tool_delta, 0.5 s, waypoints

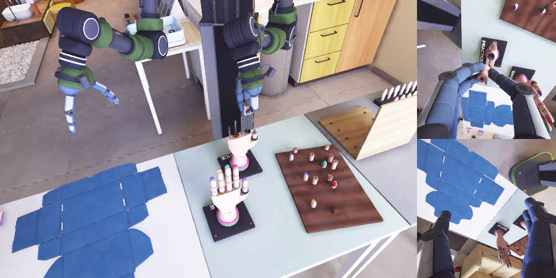R -378 439 576, 0 100 1, 57 0 82, 126, tips 0 -75 146, 12 74 147, -12 74 147. L 73 518 638, -5 99 11, 36 12 -93, 6, tips 0 10 145, 12 -13 146, -12 -13 147. Base. Camera 792, -7 71 70, 100 10 0

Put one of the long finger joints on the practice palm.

R499500501 L502508509500500500494t500490496i500507497m500509496 B500500500
